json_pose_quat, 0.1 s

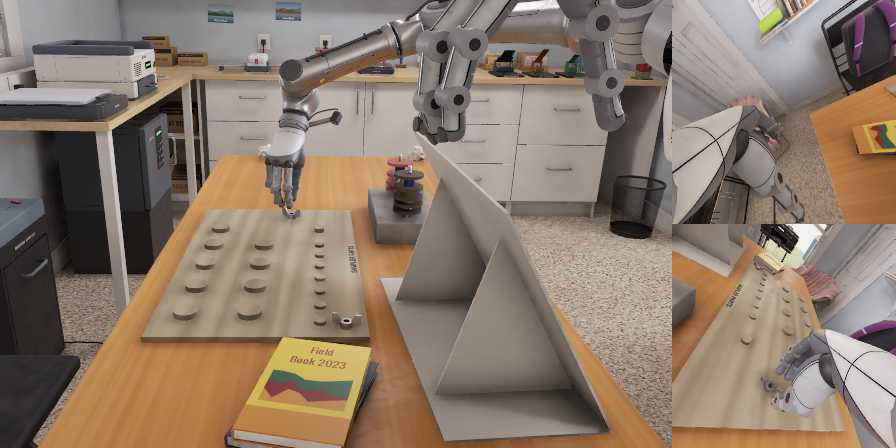R 595 -615 52, 0 0 -100, 57 82 0, 27, tips 15 29 134, 25 72 135, 7 73 135, -11 43 72. L 638 283 388, 0 0 -100, -100 0 0, 104, tips 9 10 133, 25 -112 135, 6 -113 135, -11 -113 131. Base. Camera 864 626 453, -27 -90 -34, -96 28 2
{"right": {"position": [0.595, -0.615, 0.052], "rotation": [0.001, 0.301, 0.954, -0.001], "gripper": 0.027, "thumb": [0.015, 0.029, 0.134], "index": [0.025, 0.072, 0.135], "middle": [0.007, 0.073, 0.135], "ring": [-0.011, 0.043, 0.072]}, "left": {"position": [0.638, 0.283, 0.388], "rotation": [0.001, 0.707, -0.707, -0.001], "gripper": 0.104, "thumb": [0.009, 0.010, 0.133], "index": [0.025, -0.112, 0.135], "middle": [0.006, -0.113, 0.135], "ring": [-0.011, -0.113, 0.131]}, "base": [0.000, 0.000, 0.000]}

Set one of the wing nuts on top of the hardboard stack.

{"right": {"position": [0.593, -0.609, 0.036], "thumb": [0.015, 0.030, 0.134], "index": [0.025, 0.071, 0.135], "ring": [-0.011, 0.043, 0.071]}, "left": {"position": [0.638, 0.284, 0.388]}}
